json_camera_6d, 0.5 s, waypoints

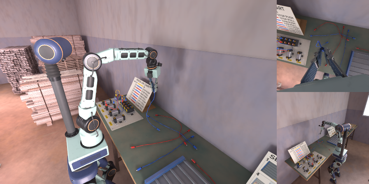R 120 -23 968, 16 78 61, 85 21 -49, 12. Base. Camera 818, -2 -90 -43
{"arm": {"position": [0.120, -0.023, 0.968], "rotation": [0.508, -0.595, 0.623, 0.847, 0.213, -0.487], "gripper": 0.012}, "base": [0.000, 0.000, 0.000]}

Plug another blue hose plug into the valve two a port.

{"arm": {"position": [0.043, 0.048, 1.131], "rotation": [0.236, -0.534, 0.812, 0.971, 0.088, -0.224], "gripper": 0.000}, "base": [0.000, 0.000, 0.000]}
